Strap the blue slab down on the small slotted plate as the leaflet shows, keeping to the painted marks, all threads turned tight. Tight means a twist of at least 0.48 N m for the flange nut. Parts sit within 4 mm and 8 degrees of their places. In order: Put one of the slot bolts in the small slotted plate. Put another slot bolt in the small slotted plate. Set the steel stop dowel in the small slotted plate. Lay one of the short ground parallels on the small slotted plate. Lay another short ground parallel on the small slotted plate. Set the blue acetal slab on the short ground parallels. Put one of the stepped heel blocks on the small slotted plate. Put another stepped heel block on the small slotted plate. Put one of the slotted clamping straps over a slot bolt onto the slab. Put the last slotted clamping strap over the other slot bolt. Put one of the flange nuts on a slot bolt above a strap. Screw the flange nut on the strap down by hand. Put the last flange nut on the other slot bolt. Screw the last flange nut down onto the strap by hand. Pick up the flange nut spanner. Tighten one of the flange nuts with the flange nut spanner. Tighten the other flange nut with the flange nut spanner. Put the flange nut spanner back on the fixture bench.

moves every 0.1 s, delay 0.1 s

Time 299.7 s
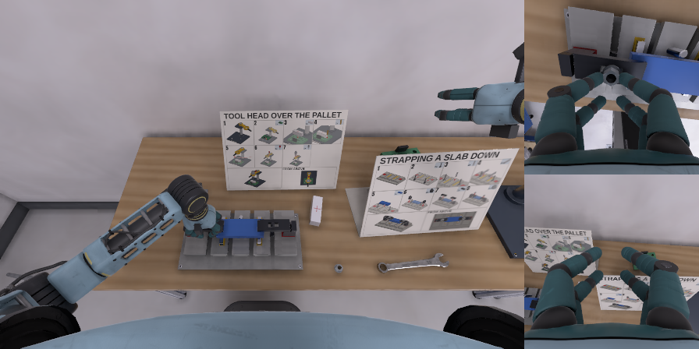C557 R594579345494564576600500507024t519480631i519520631m481520631r481480631e620567234 L454667313497600500599503510016t518516631i519483631m481486630r481514631e403607257 E500557

Lt500480490i500531483m500529483r500470482
Li500529484m500523486r500476485
L498500499500506500500t500482492i500528486m500519490r500481489
L496499499500517500500t500484493i500526487m500516491r500483491
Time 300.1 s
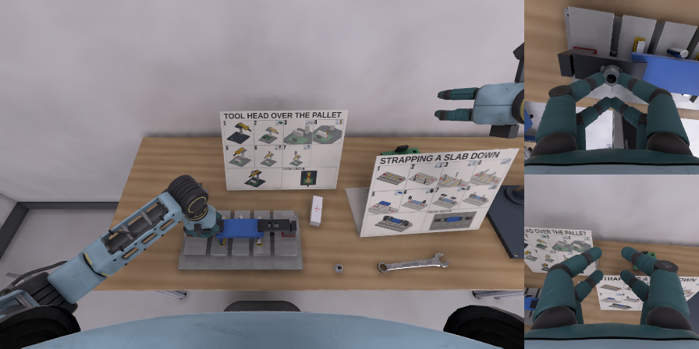C557 R594579345494564576600500507024t519480631i519520631m481520631r481480631e620567234 L454667313497600500600503509013t518514630i519485630m481494627r481504627e403607257 E500557

L494499499500533500500i500525488m500515492r500484492
L491500500500550500500t500485494i500524489r500485492
L489500502500563499500t500486494i500523489m500513493r500486492
L488500504500569499500t500487495i500522490m500513494r500487493
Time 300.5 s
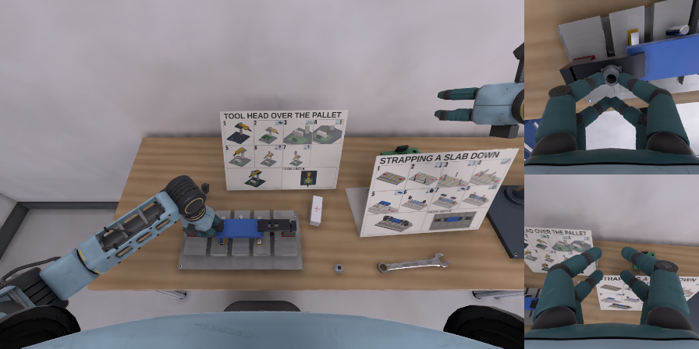C557 R594579345494564576600500507024t519480631i519520631m481520631r481480631e620567234 L452667313497600502593503463013t519514630i519485630m481494627r481504628e398603260 E500557

L489500506500571499500i500521490m500512494r500488493
L491500508500572500500t500488495i500520491m500511494r500489494e484479517
L493500509500572500500t500488496i500519492m500511495
L495500510500573500500t500489496m500510495r500490495
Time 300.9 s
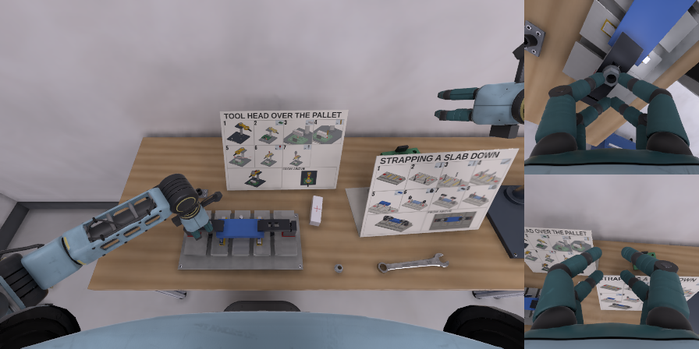C557 R594579345494564576600500507024t519480631i519520631m481520631r481480631e620567234 L449668316499600503538503407013t519514630i519485630m481493628r481505628e393597265 E500557

L497500511500572499500i500518492
L500500511500573499500i500517493m500509496r500491496
L502500511500572499500t500490496m500508496r500492496
L505500510500573500500i500516494m500507497
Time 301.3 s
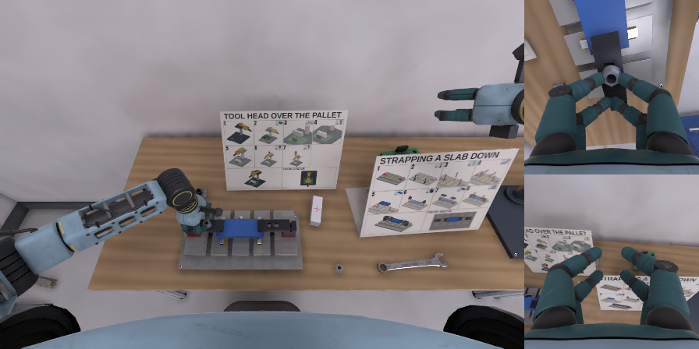C557 R594579345494564576600500507024t519480631i519520631m481520631r481480631e620567234 L449668320502600502458503409013t519514630i519485630m481493628r481505628e392592270 E500557

L506500508501572500500t500491497i500515494r500493496
L509500507501573500500
L510499505501572500500m500506497r500494497
L511500503500573500500
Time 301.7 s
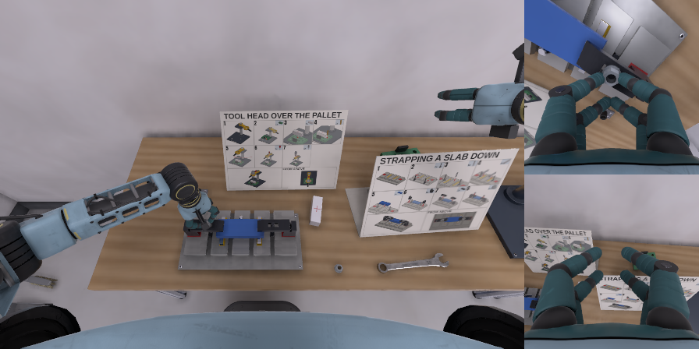C557 R594579345494564576600500507024t519480631i519520631m481520631r481480631e620567234 L452668322503600500405503468014t519514630i519485630m481493628r481505628e393590276 E500557

L511500500500572500500t500492497i500514494
L511500498500572500500e507491517
L511500495500572500500e506490516
L510500493500573500500
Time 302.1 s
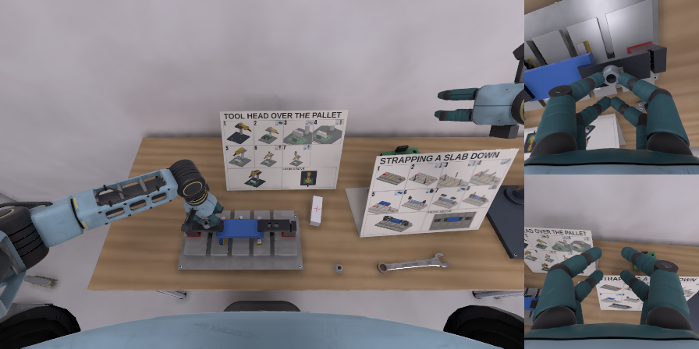C557 R594579345494564576600500507024t519480631i519520631m481520631r481480631e620568234 L456668322502600498411503546014t519515630i519485630m481493628r481505628e396587281 E500557

L508500491500573500500
L506500489500573499500
L504500488500572499500
L502500487501572499500
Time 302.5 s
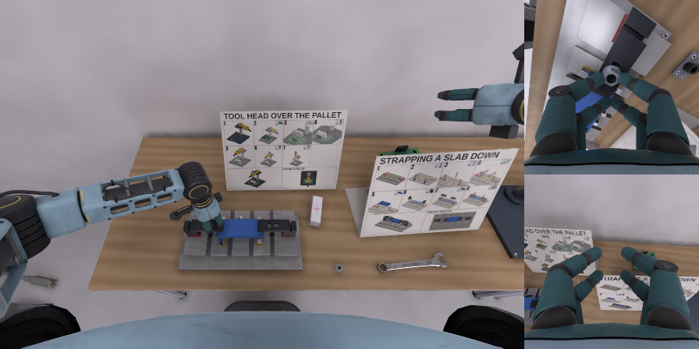C557 R594579345494564576600500507024t519480631i519520631m481520631r481480631e620568234 L458668319500600497473503596014t519515630i519485630m481493628r481505628e397585284 E500557

L500500488501566500500
L499500490500556500500
L498500493500539500500t500495499i500508498m500503499r500497499
L498500495500522500500t500499500i500500501m500499500r500501500
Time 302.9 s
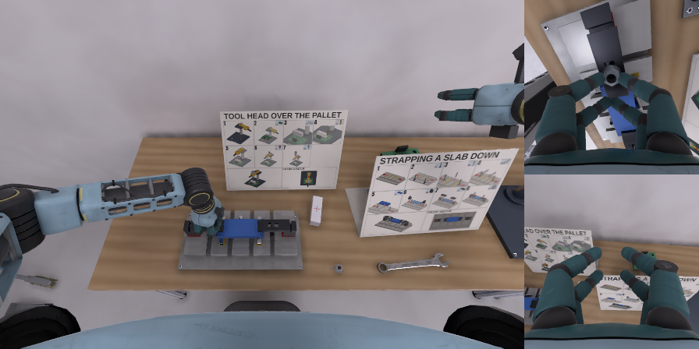C557 R594579345494564576600500507024t519480631i519520631m481520631r481480631e620568234 L458668316498600498538503592014t519515630i519484630m481493628r481505628e396582286 E500557

Lt500502500i500498500m500498500r500502500
Lt500504500i500496500m500496500r500504500
Lt500507500i500494499m500491501r500511501
Lt500507500i500494500m500490502r500512502
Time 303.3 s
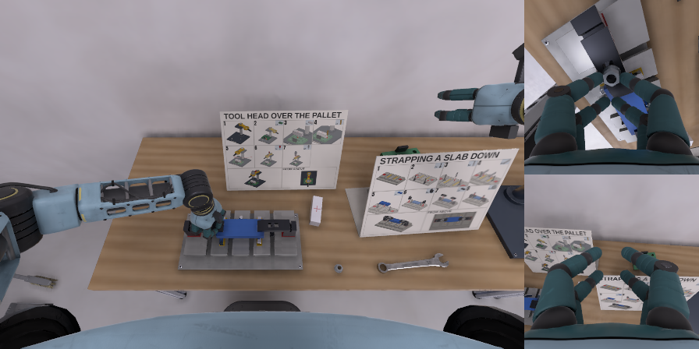C557 R594579345494564576600500507024t519480631i519520631m481520631r481480631e620568234 L458668316498600498545502589023t519519631i519480631m481488629r481510629e396582286 E500557

Lt500503500i500497500m500491502r500511502
Lm500494501
L500499501500494500500m500496501r500505501
L500499502500483500500m500497501
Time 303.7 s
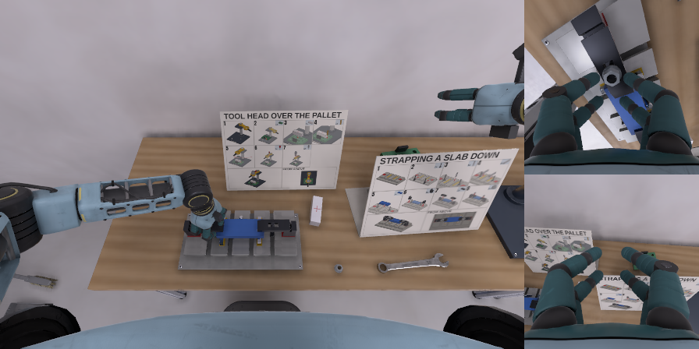C557 R594579345494564576600500507024t519480631i519520631m481520631r481480631e620568234 L458668316498600498544502590029t519522631i519477631m481479630r481521630e396582286 E500557

L501499505500467500500
L500500507500450500500
L499500510500438500500e502507497
L497500510500431499500
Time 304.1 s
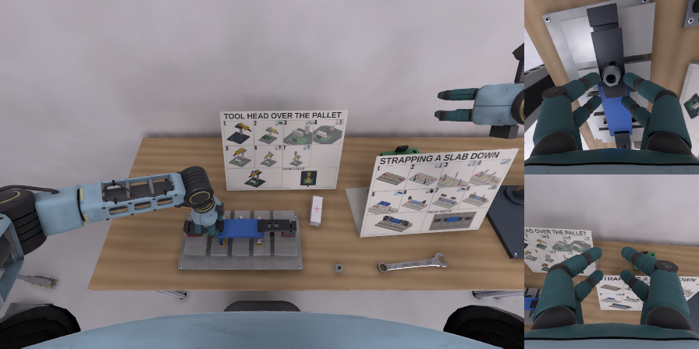C557 R594579345494564576600500507024t519480631i519520631m481520631r481480631e620568234 L458668318499600497499503600029t519522631i519477631m481478631r481522631e397584285 E500557

L495500510500428499500
L493500509500428500500
L491500508500428500500
L489500506500428500500
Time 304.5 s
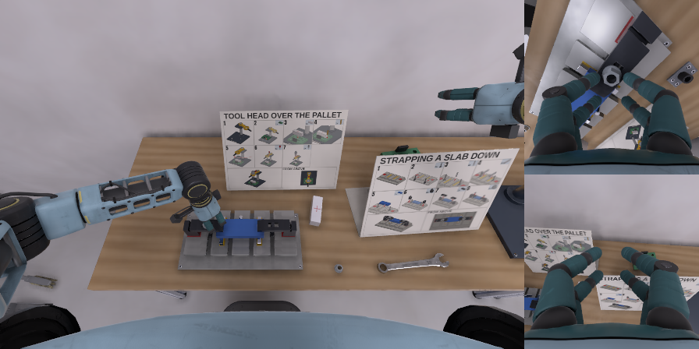C557 R594579345494564576600500507024t519480631i519520631m481520631r481480631e620567234 L457668322502600498427503569029t519522631i519477631m481478631r481522631e396587282 E500557

L487500503500427500500
L486500501500427500500
L487500499500428500500
L488500496500428500500e493505486
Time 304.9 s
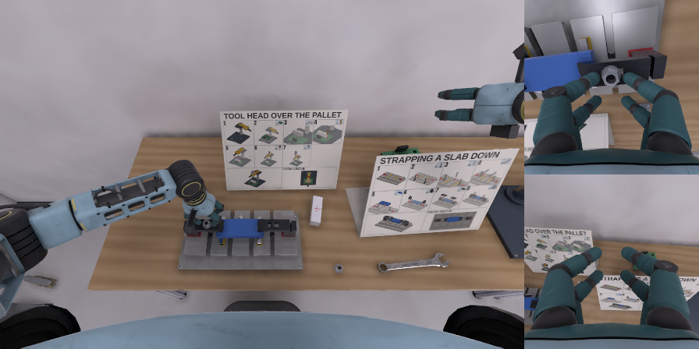C557 R594579345494564576600500507024t519480631i519520631m481520631r481480631e620567234 L453668323503600500400503494029t519522631i519477631m481478631r481522631e394589277 E500557

L488500494500428500500
L489499492500428500500
L491499490500428500500
L494499488500428500500
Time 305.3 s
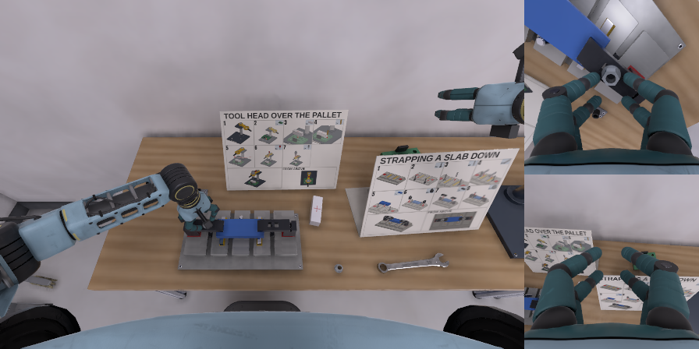C557 R594579345494564576600500507024t519480631i519520631m481520631r481480631e620567234 L450667321502600502435503424029t519522631i519477631m481478631r481522631e392591272 E500557

L496500487500427500500
L498500487500427500500
L500500487500427500500
L503500488500428500500e506513485
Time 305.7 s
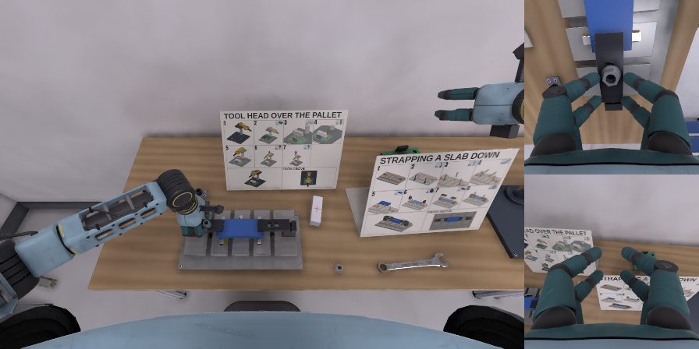C557 R594579345494564576600500507024t519480631i519520631m481520631r481480631e620567234 L449667317501600503512503401029t519522631i519477631m481478631r481522631e392595266 E500557

L505500489500428500500
L507500490500428500500
L509500491500427500500
L510500493500427500500
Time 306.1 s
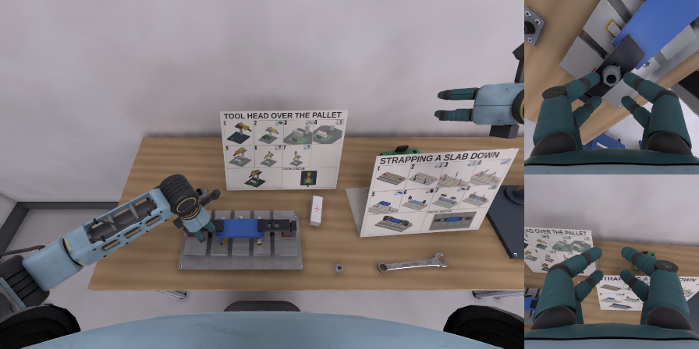C557 R594579345494564576600500507024t519480631i519520631m481520631r481480631e620567234 L451668314499600502580502440029t519522631i519477631m481478631r481522631e396601262 E500557

L510500495500434500500
L508500498500445501500e519516492
L506500499500461501500e514510496
L503500499500478501500
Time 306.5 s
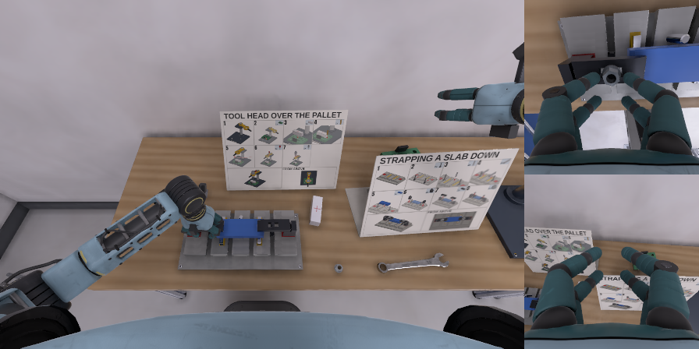C557 R594579345494564576600500507024t519480631i519520631m481520631r481480631e620567234 L454668313498600500600502502029t519522631i519477631m481478631r481522631e402606258 E500557

hold
hold
hold
hold
Lt500496500i500504500m500505500r500496500
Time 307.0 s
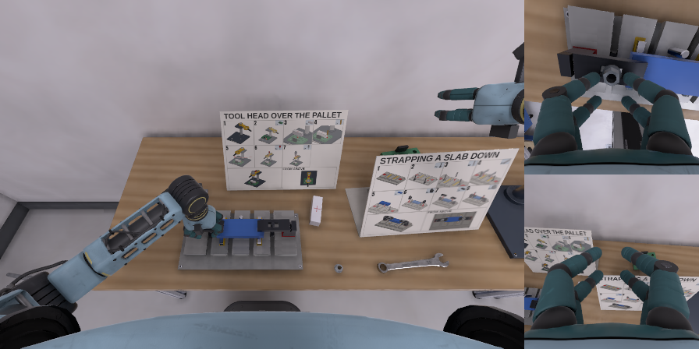C557 R594579345494564576600500507024t519480631i519520631m481520631r481480631e620567234 L454668313497600500599503510029t519522631i519477631m481478631r481522631e403607258 E500557

hold
Lt500496500i500504500m500505500r500496500
Lt500496500i500504500m500505500r500496500
Lt500496500i500504500r500496500
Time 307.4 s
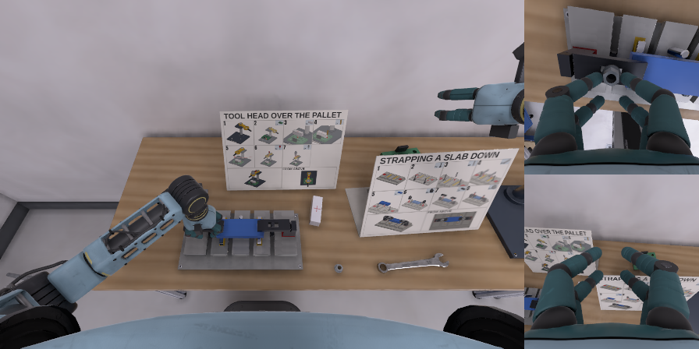C557 R594579345494564576600500507024t519480631i519520631m481520631r481480631e620567234 L454668313497600500599503510019t519517631i519482631m481483631r481518631e403607258 E500557

Lt500499500i500502500m500501500r500499500
Lt500492497i500514495m500514494r500487495
Lt500483492i500527487m500527486r500474487
L498500499500506500500t500479489i500532481m500530481r500470482
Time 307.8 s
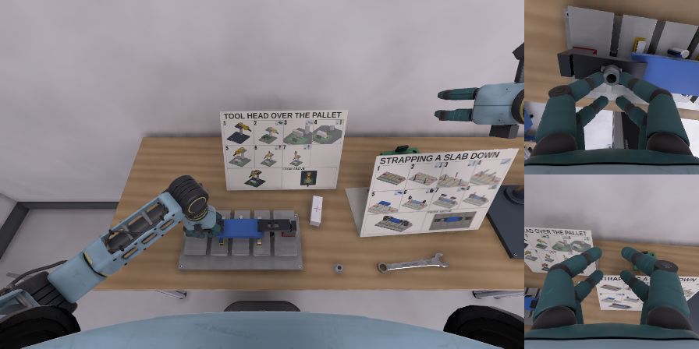C557 R594579345494564576600500507024t519480631i519520631m481520631r481480631e620567234 L454668313497600500599503510013t519515630i519485630m481495627r481507627e403607258 E500557

L497499499500516500500t500481491i500528484m500519488r500480488
L494499500501533500500i500528486m500518490r500482490
L491499500501550500500t500483493i500526487m500517491r500483491
L489499502500563499500m500516491
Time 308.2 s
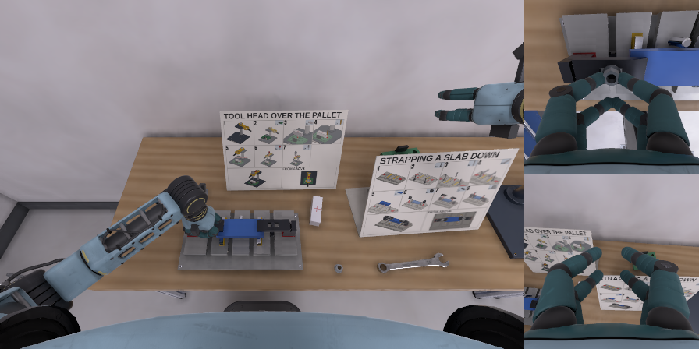C557 R594579345494564576600500507024t519480631i519520631m481520631r481480631e620567234 L453668313497600502598503481013t519514630i519485630m481496627r481506627e400604259 E500557

L488499504500569500500t499484494i500525488m500515492r500484492
L489499506500571500500t499486494i500523488m500514492r500486492
L491500508500572500500t500487495i500522490m500512494r500487494
L493500509500572500500t500488495i500520491m500510495r500489495e487481518
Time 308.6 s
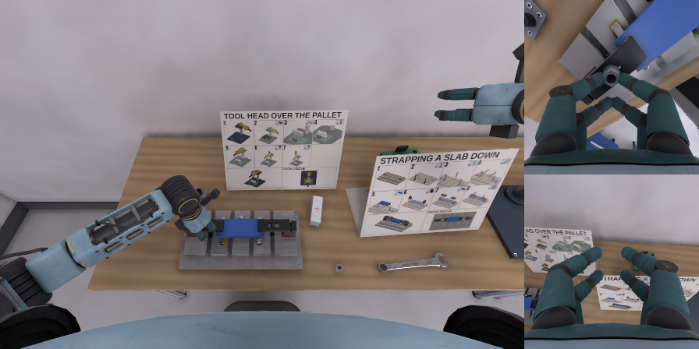C557 R594579345494564576600500507024t519480631i519520631m481520631r481480631e620567234 L450668315499600503556503417013t518514630i519485631m481496627r481507628e394599263 E500557

L495499510500573500500t500489496i500518492m500509496r500491496
L497499511500573500500t500490496i500517493m500508496r500492496
L500499511500573500500i500516493m500507496r500493496
L502500511500572500500t500491497i500515494m500506497r500494497
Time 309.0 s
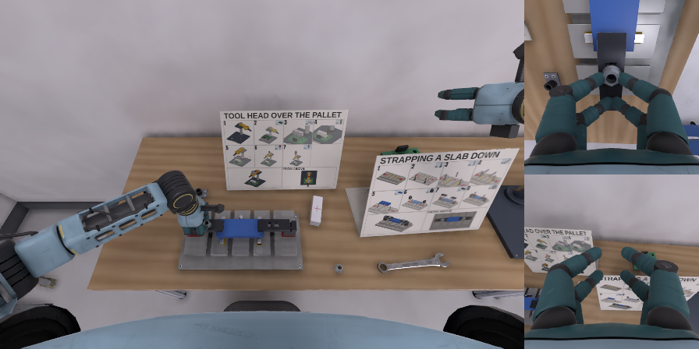C557 R594579345494564576600500507024t519480631i519520631m481520631r481480631e620567234 L449668319501600503478503403013t519514630i519485631m481495628r481507628e392593269 E500557

L505499510500572500500
L507499509500572500500
L509499507500573500500
L510500505500573500500t500492497i500514494m500505497r500495497
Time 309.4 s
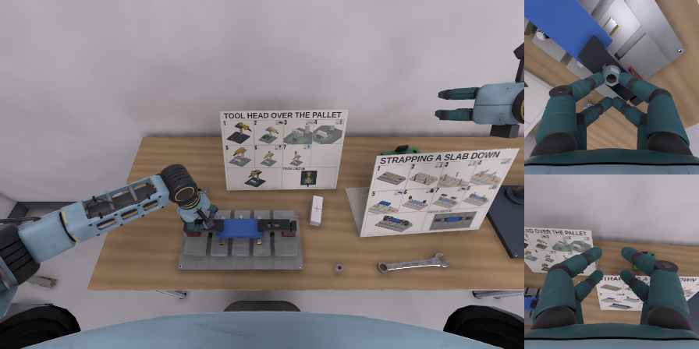C557 R594579345494564576600500507024t519480631i519520631m481520631r481480631e620567234 L451668322503600502414503449014t519515630i519485631m481495628r481507628e393590275 E500557

L511500502500573500500m500505498r500495498e507490518
L512500500500572500500
L512499498501572500500
L511499495501572500500
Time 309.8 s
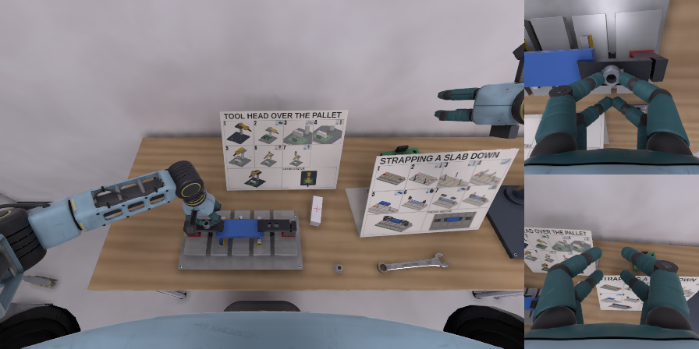C557 R594579345494564576600500507024t519480631i519520631m481520631r481480631e620568234 L455668323503600499404503527014t519515630i519485631m481495628r481507628e395588280 E500557

L510499493500572500500
L508500491500573500500
L506500489500573500500
L505500488500573500500
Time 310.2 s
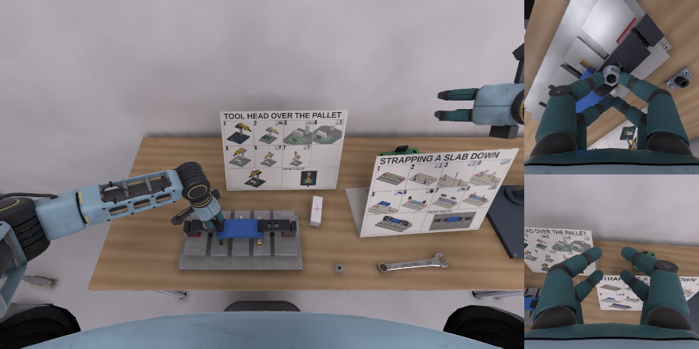C557 R594579345494564576600500507024t519480631i519520631m481520631r481480631e620568234 L458668320501600498454502589014t519515630i519485631m481495628r481507628e396585283 E500557

L502499487500572500500
L500499488500566500500
L498500490500555500500
L498500493500539500500t500496499i500507498m500502499r500497499e499492506
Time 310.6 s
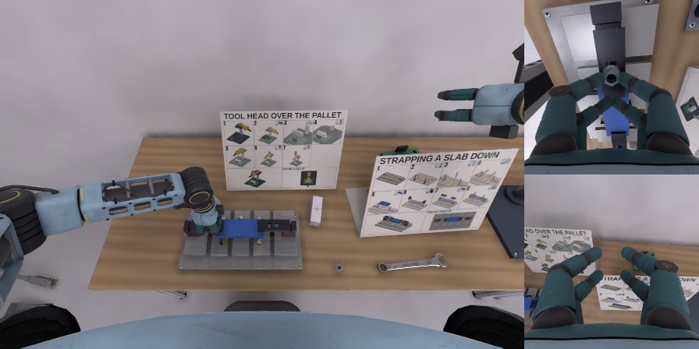C557 R594579345494564576600500507024t519480631i519520631m481520631r481480631e620568234 L458668317499600498527502596014t519515630i519485631m481495628r481507628e396583285 E500557

L498500495500522500500t500500501i500499500m500499500r500499500
L499499497500510500500t500502500i500498500m500498500r500502500
L499500498t500504500i500496500m500496500r500504500
Lt500507499i500494500m500489501r500510501
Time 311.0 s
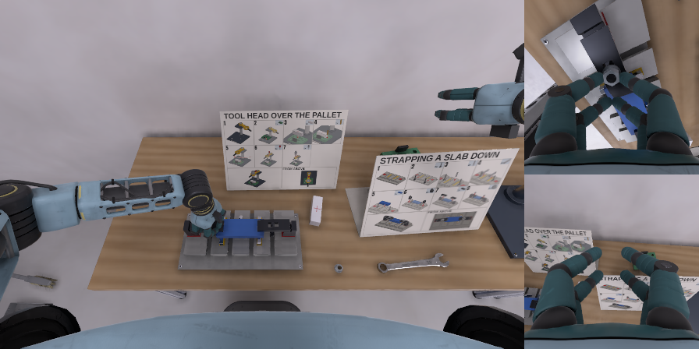C557 R594579345494564576600500507024t519480631i519520631m481520631r481480631e620567234 L458668316499600498546502589019t519517631i519482631m481493628r481509628e396581286 E500557

Lm500488502r500511502
Lt500503500i500497500m500489502r500509502
Lr500506501
L500499500500494500500m500496501r500504501
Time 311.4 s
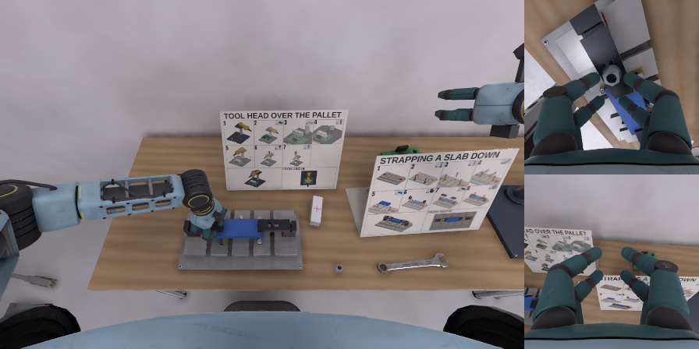C557 R594579345494564576600500507024t519480631i519520631m481520631r481480631e620567234 L458668316499600498546502589029t519523631i519477631m481480630r481520630e396581287 E500557

L500499502500483500500m500497501
L500499505500466500500
L500500508500450500500
L499500510500437500500
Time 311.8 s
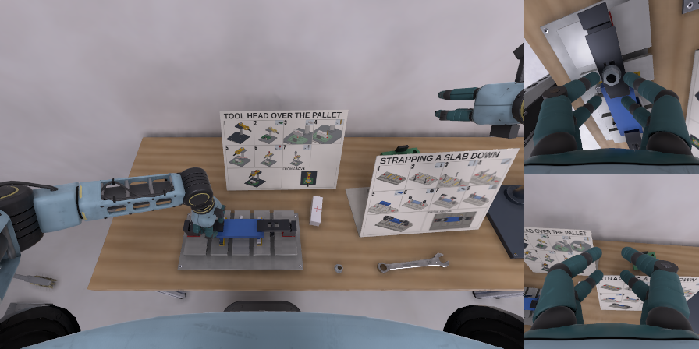C557 R594579345494564576600500507024t519480631i519520631m481520631r481480631e620567234 L458668317499600497517503598029t519523631i519477631m481478631r481522631e396582286 E500557

L497500511500431500500
L495500510500428500500
L493500509500428500500
L491500508501428500500
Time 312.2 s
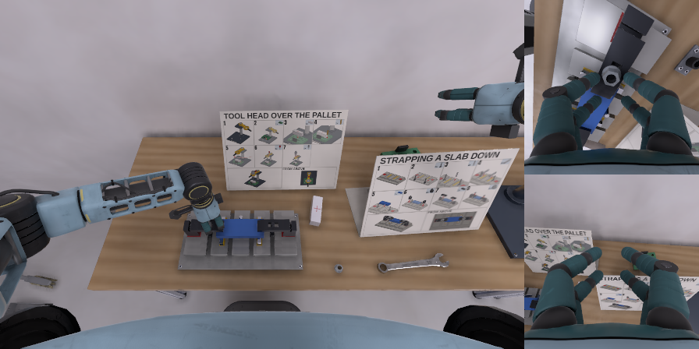C557 R594579345494564576600500507024t519480631i519520631m481520631r481480631e620567234 L458668321501600497442503582029t519523631i519477631m481478631r481522631e396586283 E500557

L489500506501428500500
L488500503500428500500e493505488
L487500501500428499500
L487500498500428499500
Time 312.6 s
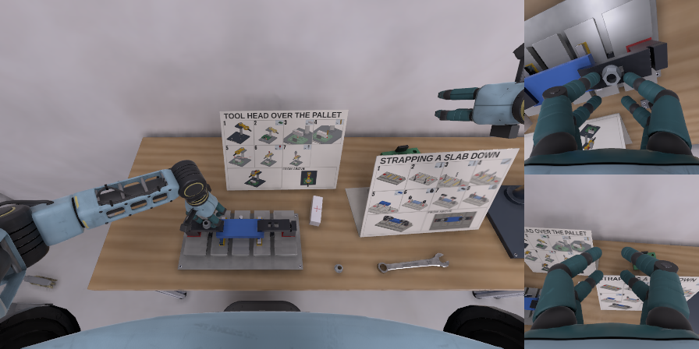C557 R594579345494564576600500507024t519480631i519520631m481520631r481480631e620567234 L454668323503600499401503515029t519523631i519477631m481478631r481522631e395588279 E500557

L487499497500427500500
L488499494500427500500
L489500492500427500500
L491500490500428500500
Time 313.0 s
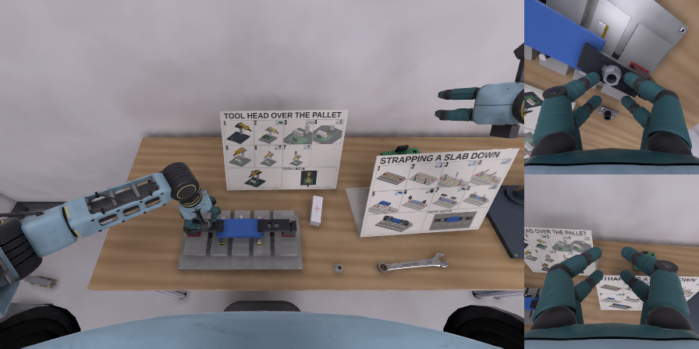C557 R594579345494564576600500507024t519480631i519520631m481520631r481480631e620567234 L451668322503600502422503438029t519523631i519477631m481478631r481522631e392591274 E500557

L493500488500428500500
L495500488500428500500
L498500487500428500500e501510484
L500500487500428500500e503511485
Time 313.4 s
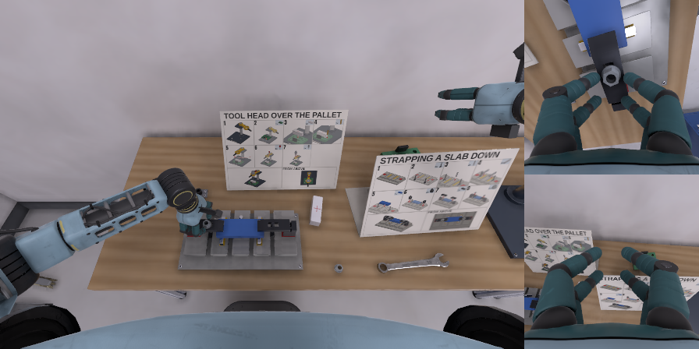C557 R594579345494564576600500507024t519480631i519520631m481520631r481480631e620567234 L449668318501600503491503400029t519523631i519477631m481478631r481522631e392594268 E500557

L503500487500428500500e506513485
L505500488500427500500e510516485
L507500489500427500500e513518485
L509500491500427500500
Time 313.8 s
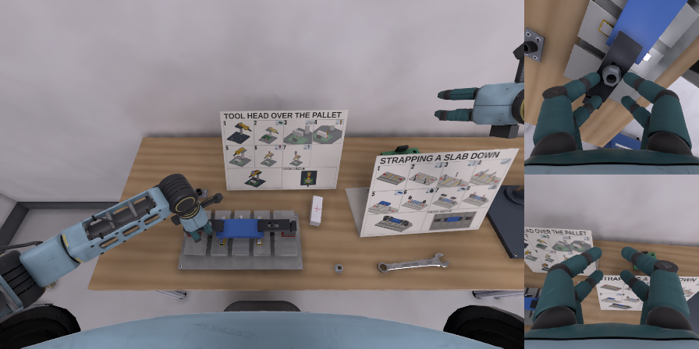C557 R594579345494564576600500507024t519480631i519520631m481520631r481480631e620567234 L450668315499600502566502425029t519523631i519477631m481478631r481522631e394599263 E500557

L510500494500428500500
L510500496500434500500
L509500498500445500500
L506500499501461501500
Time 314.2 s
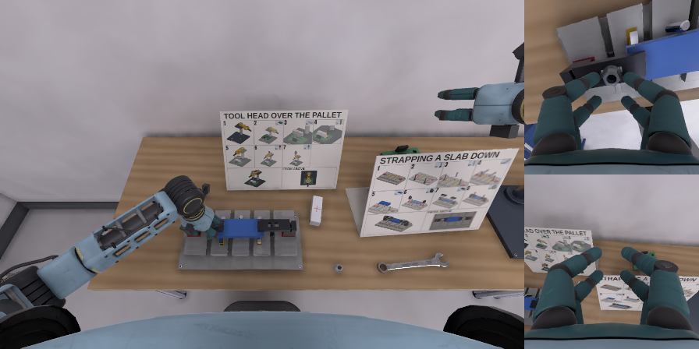C557 R594579345494564576600500507024t519480631i519520631m481520631r481480631e620567234 L453668313498600500600502491029t519523631i519477631m481478631r481522631e401605259 E500557

L503500499501478501500
hold
L500499499500497500500
hold
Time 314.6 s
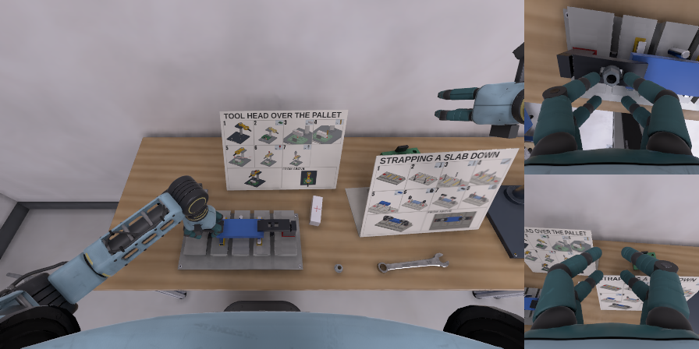C557 R594579345494564576600500507024t519480631i519520631m481520631r481480631e620567234 L454668313497600501599503510029t519523631i519477631m481478631r481522631e403607257 E500557

hold
Lt500496500i500505500m500505500r500495500
L499500499
Lt500496500i500505500m500505500r500495500
Lt500496500i500505500m500505500r500495500
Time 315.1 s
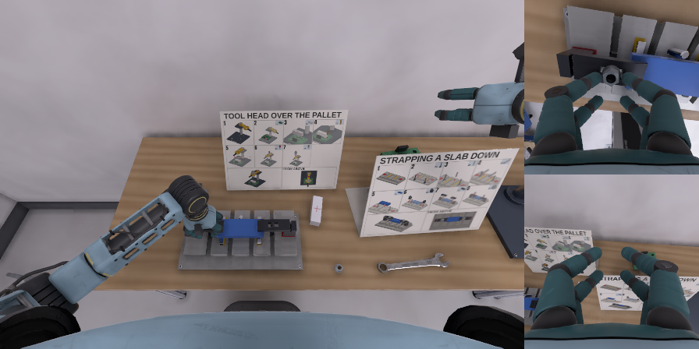C557 R594579345494564576600500507024t519480631i519520631m481520631r481480631e620567234 L454668313497600500599503510022t519519631i519481631m481481631r481518631e403607257 E500557

Lt500496500i500504500
Lt500499500i500503499m500503499r500497499
Lt500491496i500517493m500516493r500484493
Lt500482492i500529485m500528485r500473485
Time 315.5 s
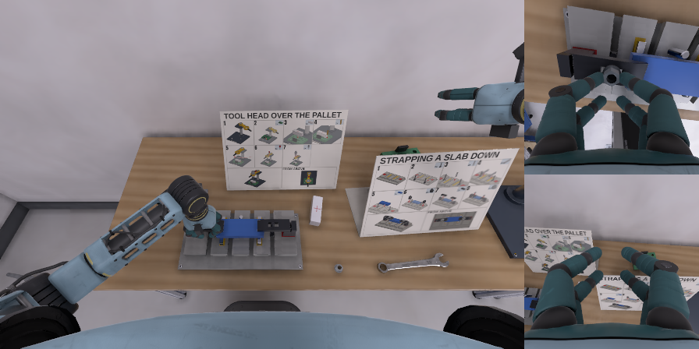C557 R594579345494564576600500507024t519480631i519520631m481520631r481480631e620567234 L454668313497600500599503510016t519516631i519484631m481486631r481514630e403607257 E500557

L499499499500502500500t500481490i500530483m500526484r500474484
L498499499500511500500t499481491i500529484m500520488r500480488
L495499499501524500500t499483493i500527486m500518490r500482491e489491507
L492499500501542500500m500517491r500483491e482485510
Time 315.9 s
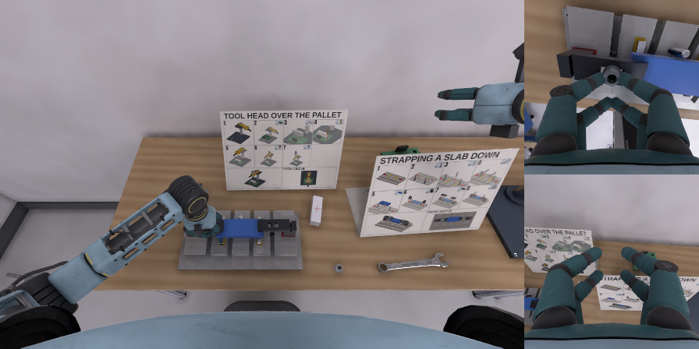C557 R594579345494564576600500507024t519480631i519520631m481520631r481480631e620567234 L454668313497600500600503505013t519515630i519486630m481495627r481505627e402606258 E500557

L490499501500557499500t500484493i500526487
L488499503500567500500i500525487m500516491r500485491
L489499505500571500500t500486494i500523489m500514492r500486492
L490499507500572500500t500486495i500522490m500513493r500487493
